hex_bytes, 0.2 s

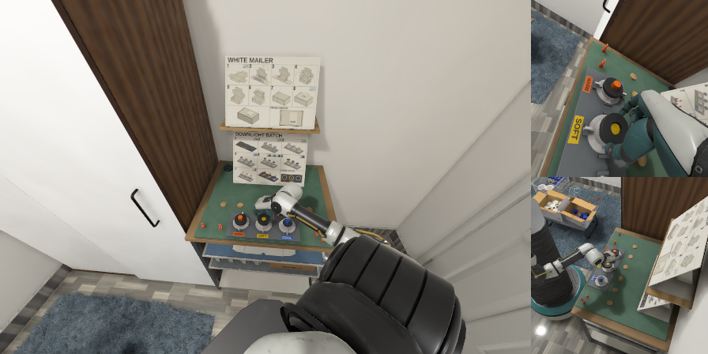R -10 681 475, 0 100 0, -91 0 42, 35, tips 15 12 124, 14 80 125, 6 45 63, -10 43 56, -22 42 51. Base. Head -43 42. Camera 754, 0 67 74, 100 0 0

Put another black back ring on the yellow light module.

7F8809841800800800CB8800800800800800800800800800800800800800800800800800800800800
